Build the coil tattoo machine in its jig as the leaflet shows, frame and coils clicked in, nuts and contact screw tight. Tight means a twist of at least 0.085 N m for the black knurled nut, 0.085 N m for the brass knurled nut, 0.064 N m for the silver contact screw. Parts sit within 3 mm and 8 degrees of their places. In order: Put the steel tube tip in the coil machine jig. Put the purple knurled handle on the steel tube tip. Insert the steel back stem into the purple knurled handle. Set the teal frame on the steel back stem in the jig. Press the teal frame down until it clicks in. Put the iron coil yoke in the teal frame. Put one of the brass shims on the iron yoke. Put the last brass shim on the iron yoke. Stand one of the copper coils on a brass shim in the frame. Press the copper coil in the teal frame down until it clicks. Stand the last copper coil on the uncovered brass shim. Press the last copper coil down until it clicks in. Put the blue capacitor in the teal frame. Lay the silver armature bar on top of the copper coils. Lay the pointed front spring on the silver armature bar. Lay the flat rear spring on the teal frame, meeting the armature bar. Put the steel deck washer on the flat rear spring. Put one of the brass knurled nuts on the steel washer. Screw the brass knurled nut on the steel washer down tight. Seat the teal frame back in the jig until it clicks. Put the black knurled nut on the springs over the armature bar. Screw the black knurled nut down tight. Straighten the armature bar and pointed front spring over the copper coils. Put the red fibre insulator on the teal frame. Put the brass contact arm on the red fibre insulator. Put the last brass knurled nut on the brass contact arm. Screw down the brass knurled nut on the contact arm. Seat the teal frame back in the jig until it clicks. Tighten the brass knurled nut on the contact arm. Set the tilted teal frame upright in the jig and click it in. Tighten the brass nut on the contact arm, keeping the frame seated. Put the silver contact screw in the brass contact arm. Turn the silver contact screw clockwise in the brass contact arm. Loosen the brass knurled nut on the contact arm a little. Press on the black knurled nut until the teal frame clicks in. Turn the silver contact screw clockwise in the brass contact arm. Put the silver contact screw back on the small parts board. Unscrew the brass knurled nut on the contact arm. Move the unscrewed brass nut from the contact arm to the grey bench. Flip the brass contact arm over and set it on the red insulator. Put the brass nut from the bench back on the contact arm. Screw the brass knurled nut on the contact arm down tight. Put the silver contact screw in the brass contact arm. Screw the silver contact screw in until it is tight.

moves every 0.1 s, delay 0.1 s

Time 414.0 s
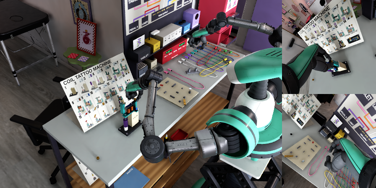C541 R576687573500600499414500550005t518533606i518562608m507543574r490540566l479539560e681656554 L489716497497600501586503449002t515465625i516441626m507456575r490459567l479460560e510700404

Lt498490498i503509498
Lt498490498i504509498
Lt497489498
Lt498488497i503510497
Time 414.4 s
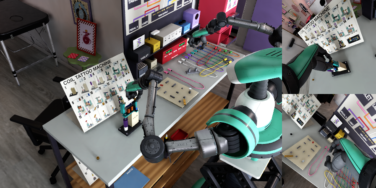C541 R576687573500600499414500550005t518533606i518562608m507543574r490540566l479539560e681656554 L489716497497600501586503449001t512465625i520442626m507456575r490459567l479460560e510700404

Lt499488498
Lt500488498i501509498
Lt497497499i503501500
Lt495499499i504498500
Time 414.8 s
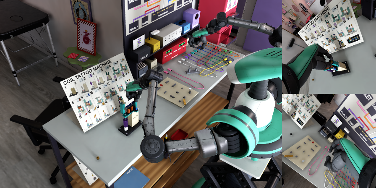C541 R577687573499600499414500550005t518533606i518562608m507543574r490540566l479539560e681656554 L490716497497600501586503449000t507463626i524445626m507456575r490459567l479460560e510700404

Lt495501499i505497500
Lt498503500i501495500
Lt505506500i496494500
Lt510507500i490493500
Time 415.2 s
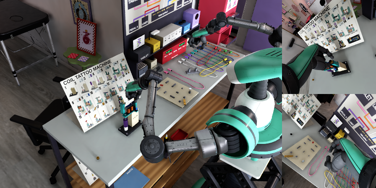C541 R576687573500600499414500550005t518533606i518562608m507543574r490540566l479539560e681656554 L489716497497600501586503449001t503464625i527442626m507456575r490459567l479460560e510700404

Lt512505500i489495500
Lt508501500i492500500
Lt504494499i497506499
Lt502489498i501511498
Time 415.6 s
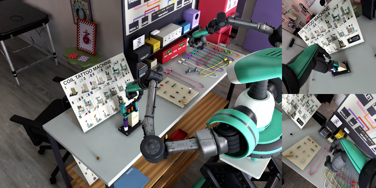C541 R576687573500600499414500550005t518533606i518562608m507543574r490540566l479539560e681656554 L489716497497600501586503449008t515469625i515437626m507456575r490459567l479460560e510700404

Lt501489498i502511498
Lt498491498
L500500500t498491498
Lt498491498i503509498
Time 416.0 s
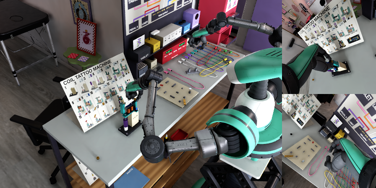C541 R576687573500600499414500550005t518533606i518562608m507543574r490540566l479539560e681656554 L489716497497600501586503449002t514465625i516441626m507456575r490459567l479460560e510700404

Lt497490498i503509497
Lt497489498i503509497
Lt498488498i503510497
Lt499488498
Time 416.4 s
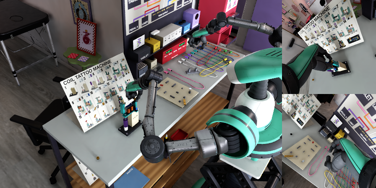C541 R576687573500600499414500550005t518533606i518562608m507543574r490540566l479539560e681656554 L489716497497600501586503449001t510465625i520443626m507456575r490459567l479460560e510700404

Lt500488498i502510498
hold
Lt496499499i504499500
Lt495501500i505497500
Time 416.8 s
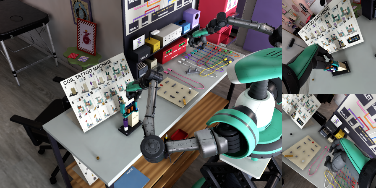C541 R577687573499600499414500550005t518533606i518562608m507543574r490540566l479539560e681656554 L490716497497600501586503449000t506462625i524446626m507456575r490459567l479460560e510700404

Lt496502500i503495500
Lt502505500i498494500
Lt508506500i492493500
Lt512506500i489494500
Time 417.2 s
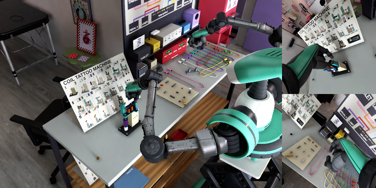C541 R576687573500600499414500550005t518533606i518562608m507543574r490540566l479539560e681656554 L489716497497600501586503449002t504465625i526440626m507456575r490459567l479460560e510700404

Lt510503499i491498500
Lt506497499i495504499
Lt502492498i499509498
Lt501489498i501511498
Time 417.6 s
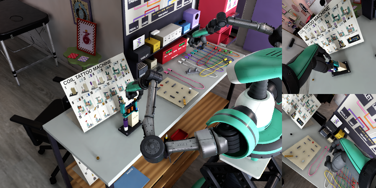C541 R576687573500600499414500550005t518533606i518562608m507543574r490540566l479539560e681656554 L489716497497600501586503449005t515467625i515439626m507456575r490459567l479460560e510700404

Lt499490498i502509498
hold
Lt498491498
Lt498490498i503509498
Lt497490498
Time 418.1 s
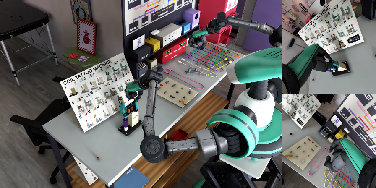C541 R576687573500600499414500550005t518533606i518562608m507543574r490540566l479539560e681656554 L489716497497600501586503449002t514465625i517441626m507456575r490459567l479460560e510700404

Lt498489498i504510498
Lt498488498i503510497
Lt499488498i502510497
Lt500488498
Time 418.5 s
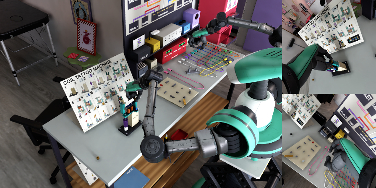C541 R577687573500600499414500550005t518533606i518562608m507543574r490540566l479539560e681656554 L490716497497600501586503449000t510464625i522444626m507456575r490459567l479460560e510700404

Lt497498499i503500500
Lt495500499i505498500
Lt495501499i504497500
Lt499503500i500495500
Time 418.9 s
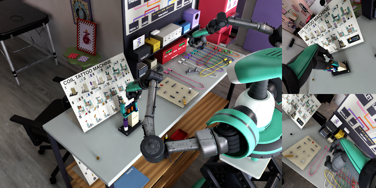C541 R576687573500600499414500550005t518533606i518562608m507543574r490540566l479539560e681656554 L489716497497600501586503449000t503463625i527444626m507456575r490459567l479460560e510700404

Lt506506500i494493500
Lt512507500i490493500
Lt512505500i490496500
Lt508500500i494501500
